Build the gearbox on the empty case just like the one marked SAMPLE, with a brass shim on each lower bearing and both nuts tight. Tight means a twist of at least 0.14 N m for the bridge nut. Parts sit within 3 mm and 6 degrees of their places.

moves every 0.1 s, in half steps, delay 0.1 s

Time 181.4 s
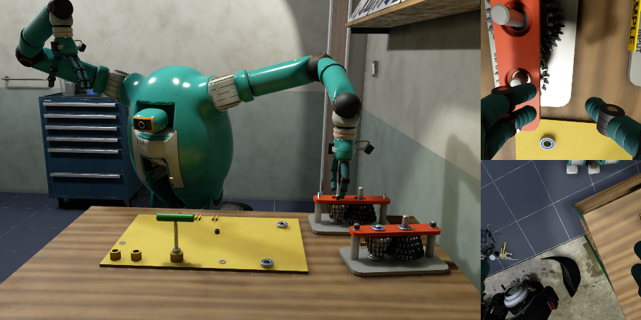C514 R360529607500600500589500455126t500425646i512574647m488574647e312506652 L569597538499600502496502400043t500531646i512470647m488470647e566514609

L425524426t500494498i500505499m500505499e477502419
L426526426499500497500t500501500i500501500m500501500e470500416
L426526426
L426528428
L426526428
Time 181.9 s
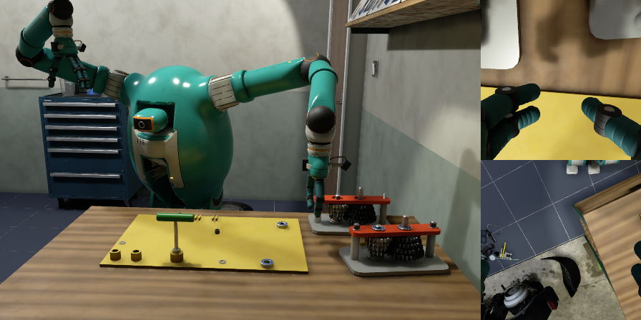C514 R360530607500600500589500455126t500425646i512574647m488574647e312506652 L549604518500600502496502400037t500528645i512473646m488473646e559515587

L426526428500502500500
L426526428
L428528429
L429530430e430524428
L429534430e424530432
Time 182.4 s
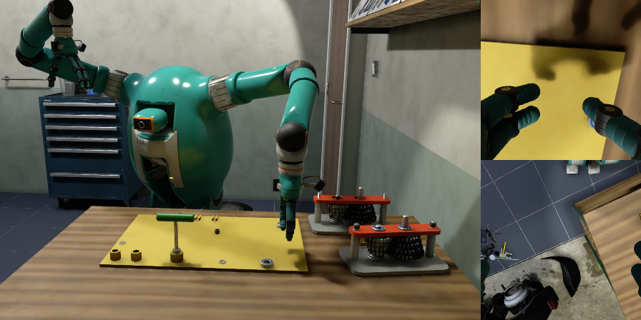C514 R360529607500600500589500455126t500425646i512574647m488574647e312506652 L529611499500600503495502400038t500529645i512473646m488473646e544520565

L440532441e433532447
L458532459
L477524477
L490510492
hold
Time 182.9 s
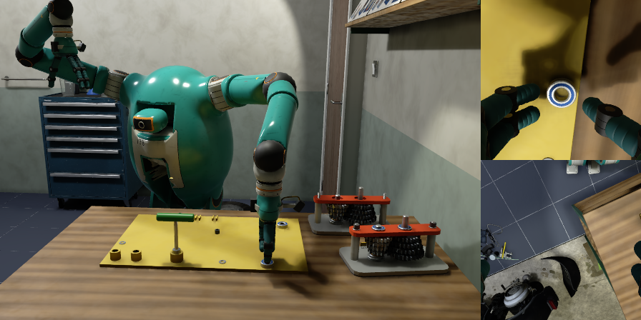C514 R360529607500600500589500455126t500425646i512574647m488574647e312506652 L517619487500600502495502400038t500529645i512473646m488473646e528528552

hold
hold
L503512499
L505524498
L503528499
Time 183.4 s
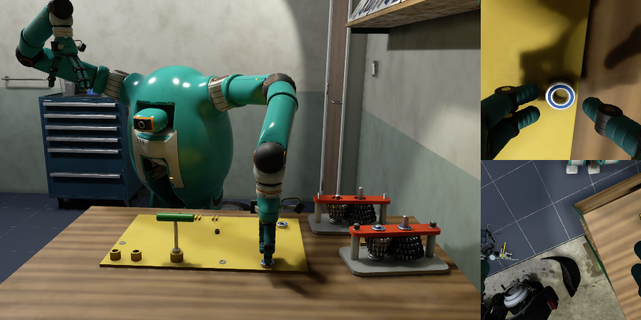C514 R360529607500600500589500455126t500425646i512574647m488574647e312506652 L518621487500600502495502400038t500529645i512473646m488473646e528528552

L500522500
hold
hold
L500500500t500496500i500503500m500503500
Li500504500m500504500
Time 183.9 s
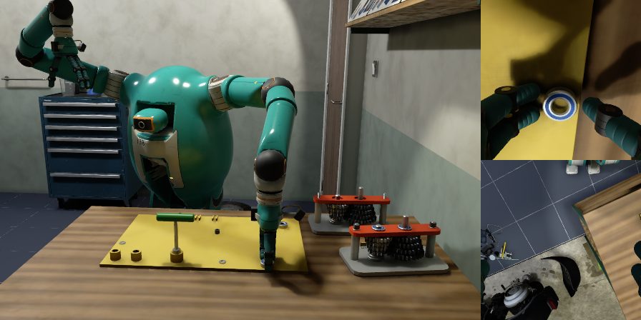C514 R360529607500600500589500455126t500425646i512574647m488574647e312506652 L518624487500600502495502400038t500528645i512473646m488473646e527531551

Lt500496500i500504500
Lt500496500i500504500m500504500
Lt500496500i500504500m500504500
Lt500496500i500504500m500504500
Lt500501500i500504500m500499500
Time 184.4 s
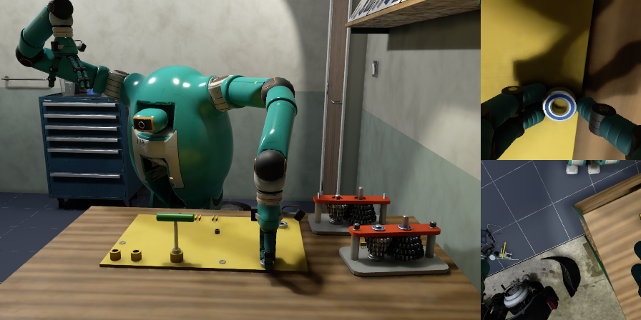C514 R360529607500600500589500455126t500425646i512574647m488574647e312506652 L518624487500600502495502400026t500523645i512479646m488478646e527531551

Li500504500
Lt500497499i500501500m500502500
Lt500492498i500502499m500505499
Lt500494499i500500499m500503500
Lt500497499
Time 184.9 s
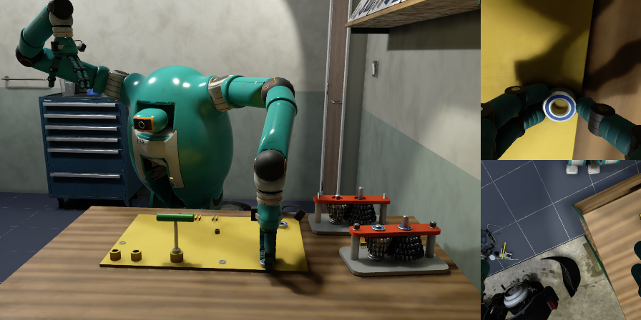C514 R360529607500600500589500455126t500425646i512574647m488574647e312506652 L518624487500600502495502400024t500522645i512481646m488478646e527531551

Lt500497499i500502499m500503499
Lt500496499m500504499
hold
L500500500
L500490500i500503500
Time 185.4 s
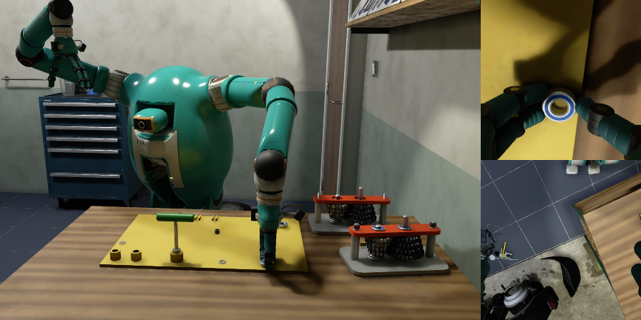C514 R360529607500600500589500455126t500425646i512574647m488574647e312506652 L518624487500600502495502400025t500521645i512480646m488478646e527531551

L503478503
L517460516t500495499m500505499
L536448534
L556448553i500503499
L570456568
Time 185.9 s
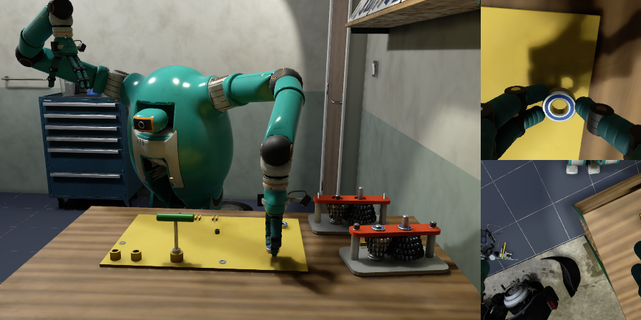C514 R360529607500600500589500455126t500425646i512574647m488574647e312506652 L523615492500600502495502400024t500521645i512481646m488478647e533525555

L576462572
L576466572
L577468575
L577470575501498498500
L579470576
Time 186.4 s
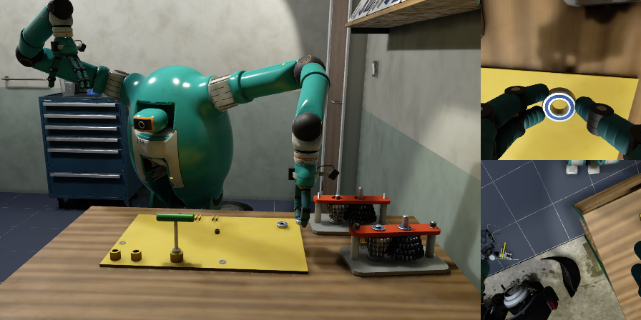C514 R360529607500600500589500455126t500425646i512574647m488574647e312506652 L544605512500600501496501400024t500521646i512481646m488478647e552517576

L577470575
L577470575502500501500e540500588
L577470575
L577472575
L576474577
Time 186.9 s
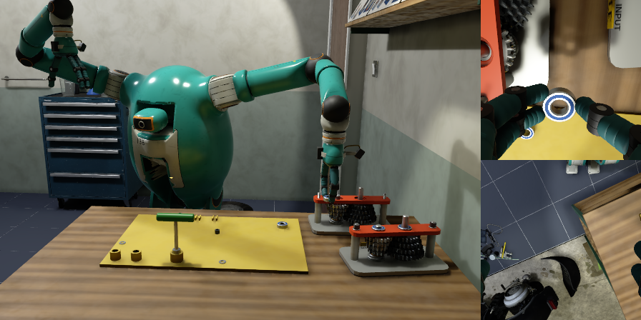C514 R360529607500600500589500455126t500425646i512574647m488574647e312506652 L565597532500600501496501400024t500521646i512481646m488478647e564515600

L577474575502498501500e514504577
L572478571e509506568
L559492557e505504550
L542502541
L520504519
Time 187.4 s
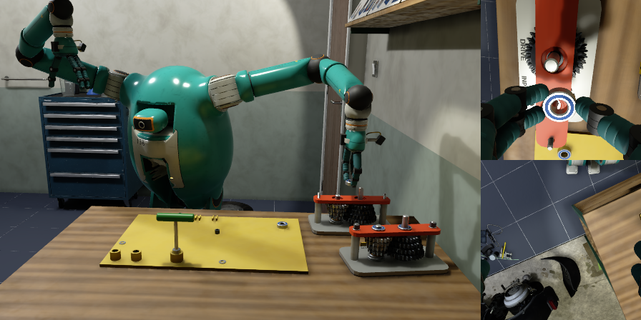C514 R360529608500600500589500455126t500425646i512574647m488574647e312506652 L583592550500600502497502400024t500521646i512481646m488478647e567516619

hold
hold
L500500500
L502500501
L515502500
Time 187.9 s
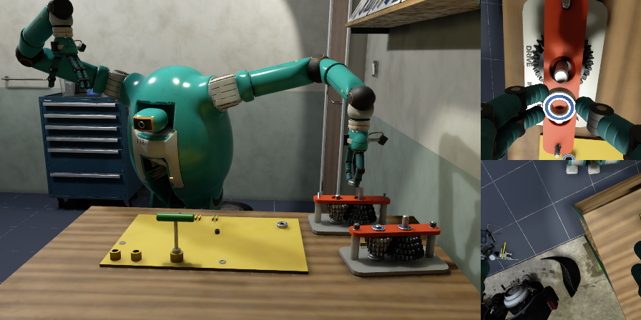C514 R360529607500600500589500455126t500425646i512574647m488574647e312506652 L584592551500600502497502400024t500521646i512481646m488478647e568516620

L529502499
L527508498
L518514499
L509514499
L503514499
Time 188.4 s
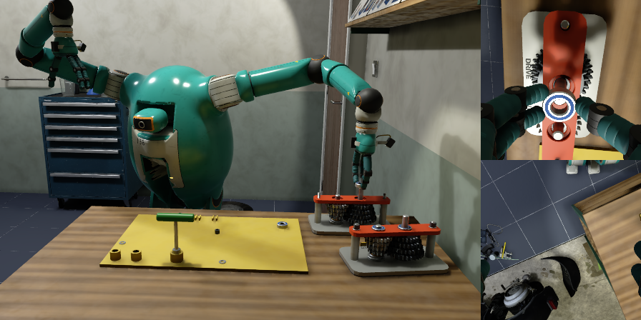C514 R360529607500600500589500455126t500425646i512574647m488574647e312506652 L590594551500600502497502400024t500521646i512481646m488478647e568516618

L500520500
L500526500
L498528499e502510496
L497526501
L500520500
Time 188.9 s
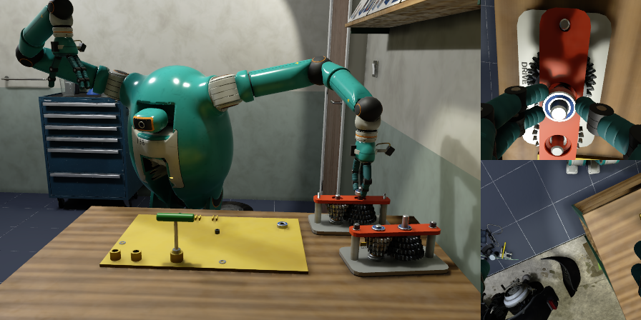C514 R360529607500600500589500455126t500425646i512574647m488574647e312506652 L590601551500600502497502400024t500521646i512481646m488478647e568518617

L500512500t500496499i500502500m500504499
Lt500499500i500501500m500501500
Lt500501500i500499500m500499500
Lt500502500i500498500m500498500
Lt500503500i500496500m500496500
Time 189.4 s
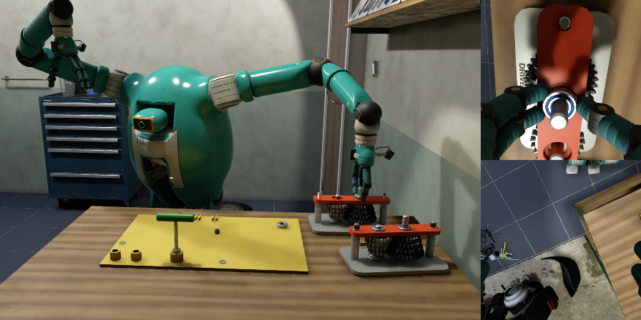C514 R360529607500600500589500455126t500425646i512574647m488574647e312506652 L590603551500600502497502400026t500523646i512480647m488478647e568518616

Lt500504500i500495500m500495500
Lm500495500
Lm500498500
hold
Li500499500m500501500
Li500499500
hold
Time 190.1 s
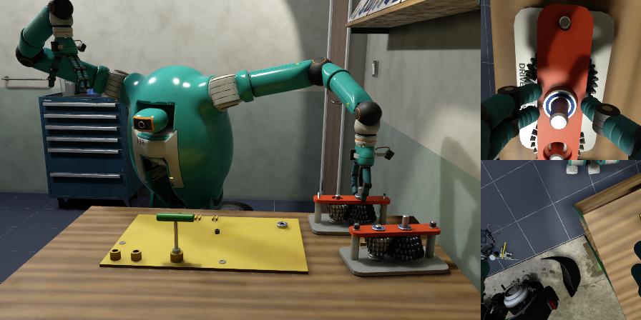C514 R360529607500600500589500455126t500425646i512574647m488574647e312506652 L590603551500600502497502400035t500527646i512475647m488474647e568518616

hold
L499488502498500499500
L498478504496500498500t500495500i500504500m500504500
L498484504t500494500i500505500m500505500
Lt500494500i500505500m500505500
Lt500494500i500505500m500505500
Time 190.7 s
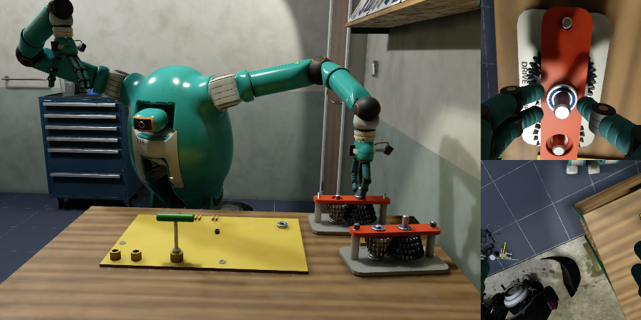C514 R360529608500600500589500455126t500425646i512574647m488574647e312506652 L590600552501600500497500400027t500522646i512478647m488477647e568517619

L501500498i500505500m500505500
Lt500497499i500502500m500502500
Lt500494498i500504499m500504499
Lt500500499i500501500m500502500
Lt500501500
Lt500502501
